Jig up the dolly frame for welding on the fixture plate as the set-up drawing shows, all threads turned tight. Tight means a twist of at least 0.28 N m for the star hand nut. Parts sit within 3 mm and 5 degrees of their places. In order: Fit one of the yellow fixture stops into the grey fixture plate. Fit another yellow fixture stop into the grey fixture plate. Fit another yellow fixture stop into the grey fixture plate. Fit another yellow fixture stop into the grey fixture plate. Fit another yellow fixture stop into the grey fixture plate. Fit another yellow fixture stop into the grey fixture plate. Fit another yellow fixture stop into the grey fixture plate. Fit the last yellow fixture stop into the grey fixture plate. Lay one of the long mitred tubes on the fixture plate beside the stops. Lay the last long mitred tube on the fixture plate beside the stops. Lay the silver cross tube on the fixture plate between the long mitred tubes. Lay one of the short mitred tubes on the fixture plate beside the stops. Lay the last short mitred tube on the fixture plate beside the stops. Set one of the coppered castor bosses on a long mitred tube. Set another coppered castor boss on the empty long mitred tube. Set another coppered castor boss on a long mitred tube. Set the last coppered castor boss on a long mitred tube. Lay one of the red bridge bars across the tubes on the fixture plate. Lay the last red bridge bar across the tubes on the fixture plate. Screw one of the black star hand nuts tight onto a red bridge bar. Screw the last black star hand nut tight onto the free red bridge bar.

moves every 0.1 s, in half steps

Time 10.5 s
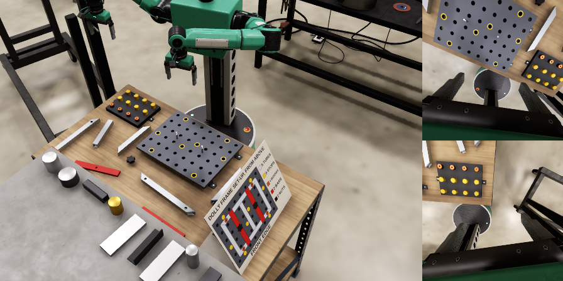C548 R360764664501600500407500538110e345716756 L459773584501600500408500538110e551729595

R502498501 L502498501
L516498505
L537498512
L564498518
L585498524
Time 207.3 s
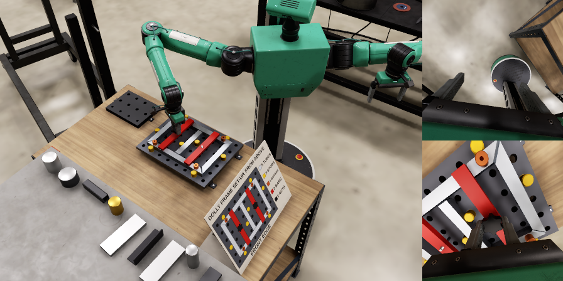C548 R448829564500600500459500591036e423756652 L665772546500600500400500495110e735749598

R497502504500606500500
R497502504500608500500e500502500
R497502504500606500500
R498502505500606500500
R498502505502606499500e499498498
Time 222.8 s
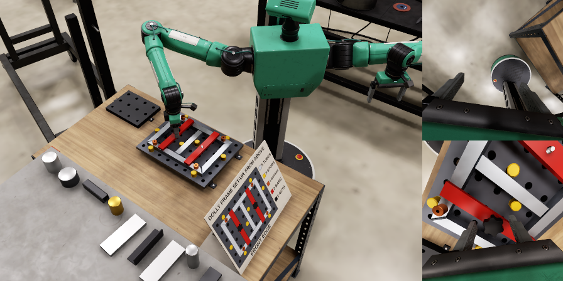C548 R448830564500600501525501403064e423754651 L665772546500600500400500495110e735750598

R501498502500390500500e498504496
R501500502500388500500
R499498503498390501500
R501498502500390500500e498504501
R501498502499390498500
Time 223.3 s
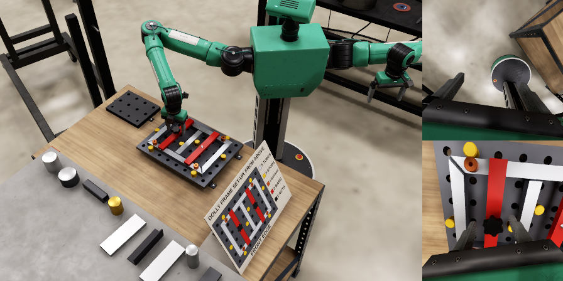C548 R448830564499600501596501472064e423755651 L665772546500600500400500495110e735749598

R500498500499390498500
R499498503500390500500e499506498
R501498502500390500500
R501500502500392500500
R501500502500390500500e499500498
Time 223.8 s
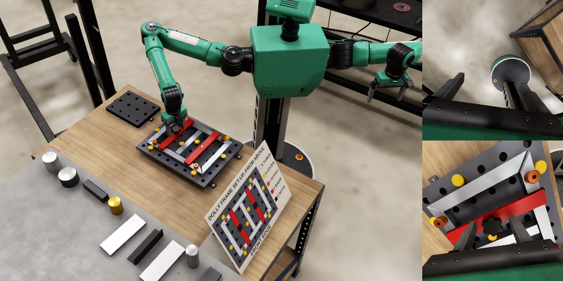C548 R447830564499600501574500567064e423755651 L665772546500600500400500495110e735749598

R501498502499390498500
R501498502499388498500e500504500
R499498503500390500500
R501498502500390500500e498504501
R501498502500390500500
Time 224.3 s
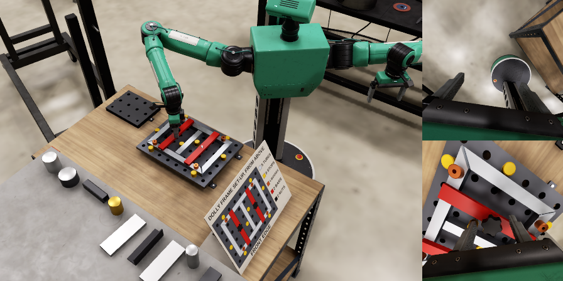C548 R447830564500600501480499598064e423755651 L665772546500600500400500495110e735749598

R501498502500390500500
R501498502500392500500e498504501
R501500502500412500500
R501500502500440500460
R499498503500482500460
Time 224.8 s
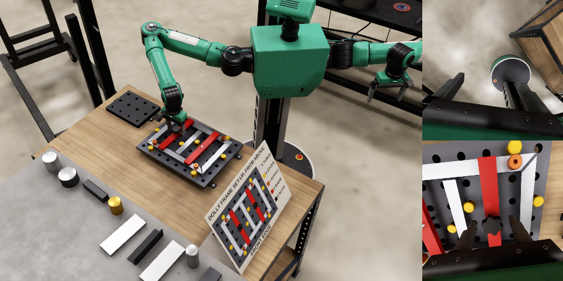C548 R448830564499600501413499550064e423756651 L665772546500600500400500495110e735749598

R501498502500524500460
R501498502500564500460
R499498503500594500490e499504503
R499498503500608500490
R499498503500612500490
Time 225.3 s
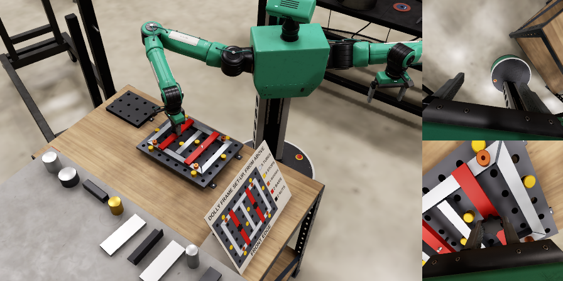C548 R448830564500600501457499590037e423756651 L665772546500600500400500495110e735749598

R499498503500612500500e500498500
R497498504501610502500
R498498505501612502500e499504498
R498498505500612500500
R498498505500612500500
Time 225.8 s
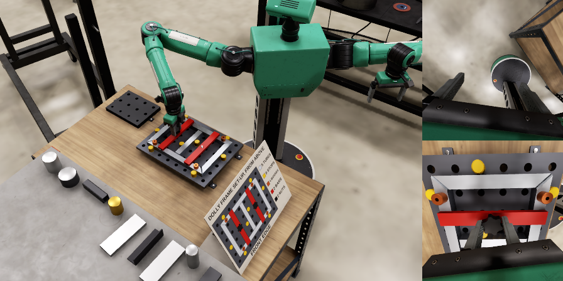C548 R448830564500600500556500583037e423755651 L665772546500600500400500495110e735749598

R498498505501610502500e499500498
R499498507503612501500
R499498507503612501500
R499498507503612501500e498502496
R501498506502610499500
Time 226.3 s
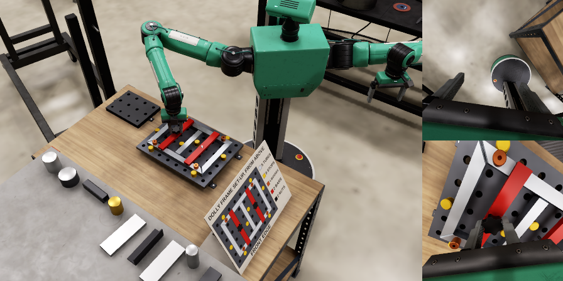C548 R447830564500600500600500494036e423755651 L665772546500600500400500495110e735749598

R501498506500610500500
R502498508502612499500e500498500
R502498508502610499500e500500500
R504498507502612499500e499500498
R504498507502612499500e499500498
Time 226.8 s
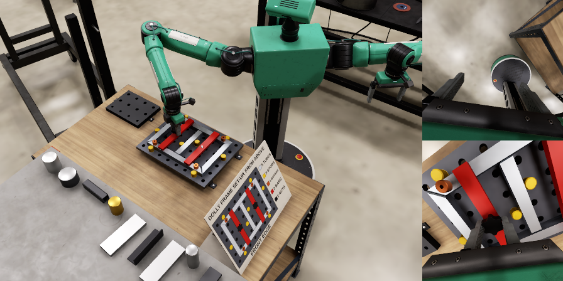C548 R447830564500600500547500412036e423754651 L664772546500600500400500495110e735749598

R503498505502612499500e498500501
R503498505502612499500
R503498505502612499500
R503496505502612499500e499500498
R503496505502606499500
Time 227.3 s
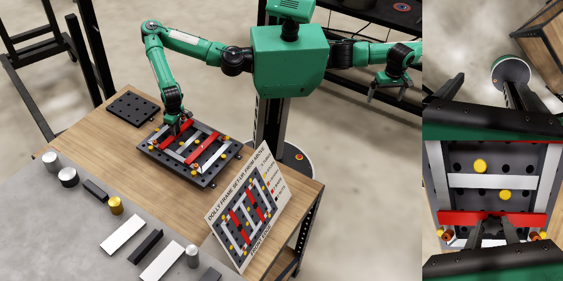C548 R447830564500600500448500414036e423754651 L665772546500600500400500495110e735749598

R504496503502588499500
R502496504502564499500e498502496
R502496504502536499500
hold
hold
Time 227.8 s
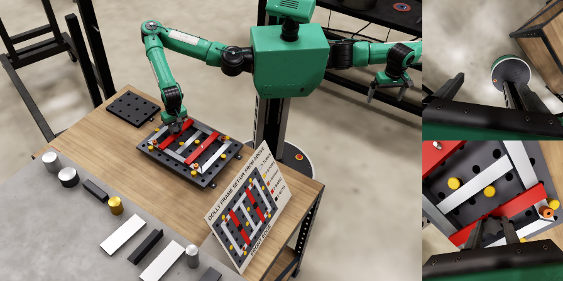C548 R447830564499600501414500450036e423754651 L665772546500600500400500495110e735749598

hold
hold
R504498503500484500527
R504498503500464500500
R501498502500436500500
R498500501500410500500e499506498
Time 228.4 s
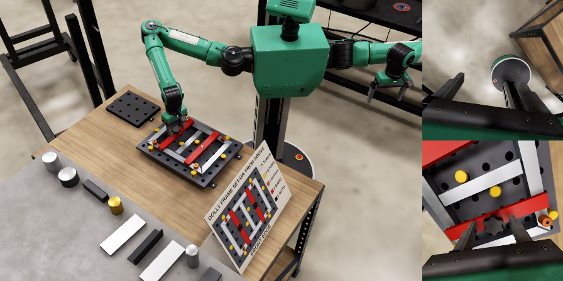C548 R448830564499600501430500429063e423753651 L665772546500600500400500495110e735749598

R499500503500398500500
R501498502499396498500
R501498502500396500500e499504498
R501498502500398500500
R501498502500398500500
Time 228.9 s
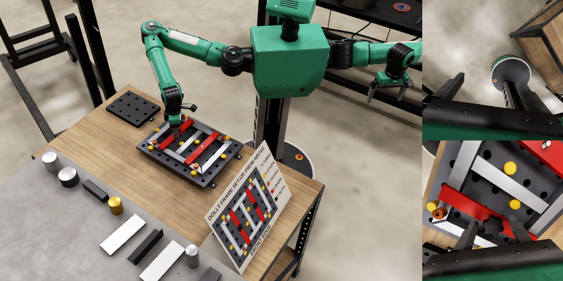C548 R447830564500600501517501402063e423754651 L665772546500600500400500495110e735749598

R501498502500396500500e499504498
R501498502500396500500
R501498502500396500500
R499498503500396500500e499502503
R501498502499398498500
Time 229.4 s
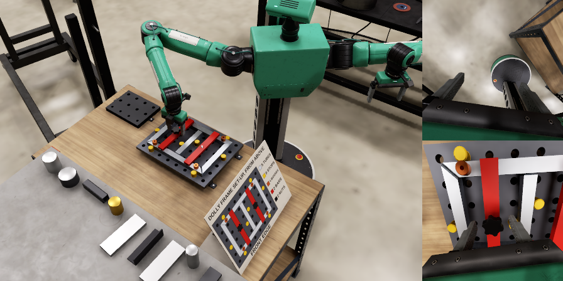C548 R447830564499600501591501458063e423755651 L665772546500600500400500495110e735749598

R501500502499398498500
R501500502500396500500e498506496
R501498502500396500500
R501498502500396500500
R499498503500396500500e499502503
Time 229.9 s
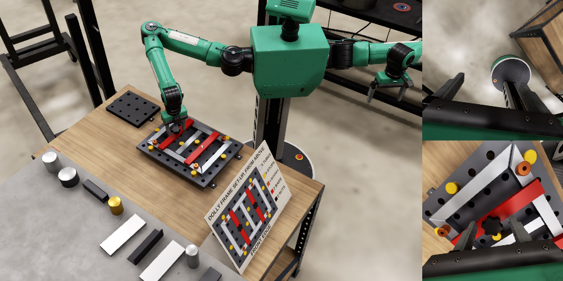C548 R447830564500600501586500551063e423755651 L665772546500600500400500495110e735749598

R499498503500396500500
R501498502500398500500
R501500502499398498500e500502500
R501500502499396498500
R501498502500396500500
